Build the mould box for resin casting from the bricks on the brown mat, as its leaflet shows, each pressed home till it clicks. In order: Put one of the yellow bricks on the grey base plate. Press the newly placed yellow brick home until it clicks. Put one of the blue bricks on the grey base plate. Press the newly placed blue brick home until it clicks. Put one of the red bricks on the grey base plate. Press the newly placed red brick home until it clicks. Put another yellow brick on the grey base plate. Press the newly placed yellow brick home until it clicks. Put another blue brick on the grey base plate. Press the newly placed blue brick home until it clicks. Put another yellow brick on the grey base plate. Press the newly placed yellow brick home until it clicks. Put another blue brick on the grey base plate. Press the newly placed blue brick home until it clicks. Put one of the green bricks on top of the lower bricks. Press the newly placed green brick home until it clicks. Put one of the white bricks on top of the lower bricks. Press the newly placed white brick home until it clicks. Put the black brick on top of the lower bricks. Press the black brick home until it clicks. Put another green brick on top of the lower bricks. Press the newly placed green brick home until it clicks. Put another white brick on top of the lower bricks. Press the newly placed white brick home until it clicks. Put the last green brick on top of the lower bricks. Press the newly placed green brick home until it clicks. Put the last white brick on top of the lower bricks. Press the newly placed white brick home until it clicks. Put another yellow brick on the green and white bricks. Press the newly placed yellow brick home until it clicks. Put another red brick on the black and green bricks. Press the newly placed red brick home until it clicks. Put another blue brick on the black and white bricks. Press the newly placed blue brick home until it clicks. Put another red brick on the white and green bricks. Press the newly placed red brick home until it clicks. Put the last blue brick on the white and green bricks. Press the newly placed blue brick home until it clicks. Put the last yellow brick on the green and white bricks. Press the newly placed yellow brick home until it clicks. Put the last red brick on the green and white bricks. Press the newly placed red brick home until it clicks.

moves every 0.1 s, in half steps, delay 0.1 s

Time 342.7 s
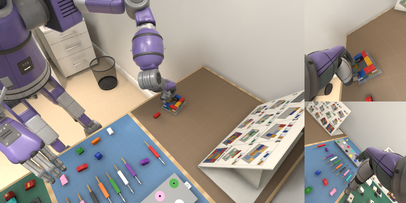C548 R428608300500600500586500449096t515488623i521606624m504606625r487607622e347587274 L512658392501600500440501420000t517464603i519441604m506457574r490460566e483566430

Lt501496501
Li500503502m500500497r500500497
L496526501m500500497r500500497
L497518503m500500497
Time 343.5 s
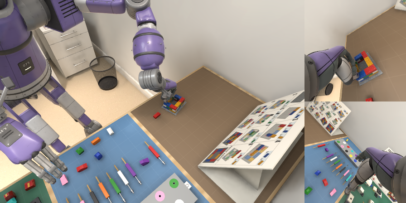C548 R428608300500600500586500449096t515488623i521606624m504606625r487607622e347587274 L512658393501600500440501420000t518460604i519444605m507457567r490459559e483566431

Lt500503501i500499502m500499498r500499499
Lt499505502i499495503m500500508r500501508
Li499494503m500500509
L498500500t499505502i498492504r500501506
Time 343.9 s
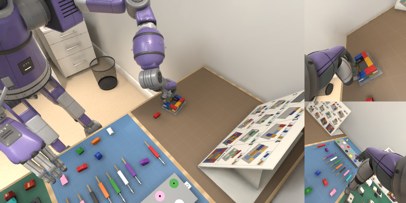C548 R428608300500600500586500449096t515488623i521606624m504606625r487607622e347587274 L512658393500600500440500420000t518464605i519443606m507457569r490460562e483565431

L499490502t500510502i498487503r500500502e500498510
L499476502500502500500t500511501i498484502e501490512
L496470493500518500500i499490500e500480518
L487470482500540500500t500503500i500499499e500474516
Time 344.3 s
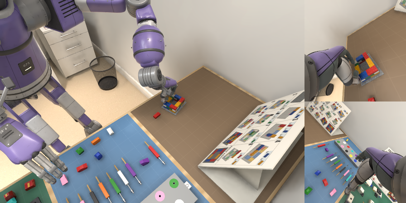C548 R428608300500600500586500449096t515488623i521606624m504606625r487607622e347587274 L512654393500600500438500421017t517474607i517428609m507456574r490460566e483565432

L480484476500562502500i501504499e499478521
L476492469500578500500e498478527
L473500465500586500500i500502500e497484532
L473500465500586500500
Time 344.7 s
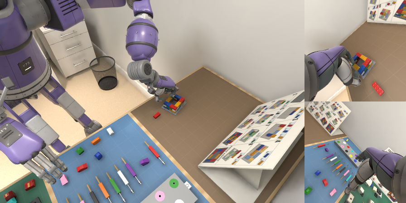C548 R428608300500600500586500449096t515488623i521606624m504606625r487607622e347587274 L508651388500600501410500457018t517476607i517430608m507456574r490460566e483560437

L473500465498588500500
L471502466499586502500
L471502466500586500500e495488530
L473506465500584500500e495496528
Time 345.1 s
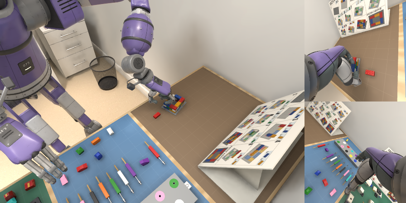C548 R428608300500600500586500449096t515488623i521606624m504606625r487607622e347587274 L502651379500600501403500526017t517476607i517431608m507456574r490460566e482555444

L476520471498574500500e497504513
L484534475498562500500e500510502
L486550483500546502500
L491550488500530502500
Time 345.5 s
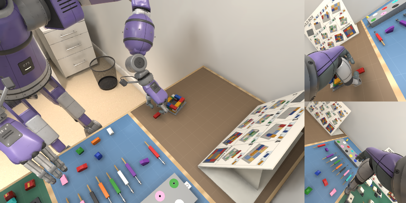C548 R428608300500600500586500449096t515488623i521606624m504606625r487607622e347587274 L498656374501600501423500564017t517476607i517431608m507456574r490460566e481556445

L497532495498514500500
hold
L500502500
hold
